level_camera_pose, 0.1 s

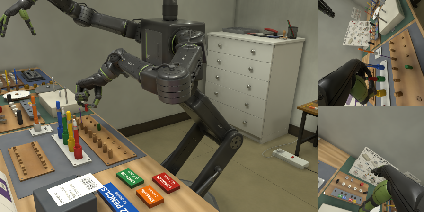R -579 150 1231, 0 100 0, -90 0 -44, 96, tips 15 -12 123, 21 106 124, 4 106 125, -13 107 122, -28 104 102. L -268 385 983, -23 88 -41, 92 7 -38, 2, tips 18 -33 106, 18 -57 108, 6 -44 68, -10 -41 61, -22 -40 55. Base. Camera 505, 0 36 93, 100 0 0
R355537558500600500410500456096t500500500i500500500m500500500r500500500l500500500 L433596496477588459592507462002t500500500i500500500m500500500r500500500l500500500 B500500500

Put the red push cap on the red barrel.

L433592483477588459592507462000t500499499i501503499l500500501
